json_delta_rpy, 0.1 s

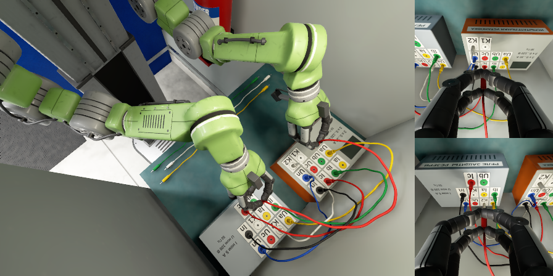R 602 -34 243, 56 -7 -82, 11 99 -1, 0, tips 18 -7 143, 18 2 141, -18 8 145, -18 -8 145. L 625 173 242, 56 -7 -82, 12 99 0, 0, tips 18 3 146, 18 -5 147, -18 -8 145, -18 8 145. Base. Camera 542 -99 746, -24 19 -95, 76 65 -6

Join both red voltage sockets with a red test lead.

{"right": {"position": {"x": -0.4, "y": 4.6, "z": 0.1}}, "left": {"position": {"x": -0.4, "y": -3.3, "z": 0.4}}}
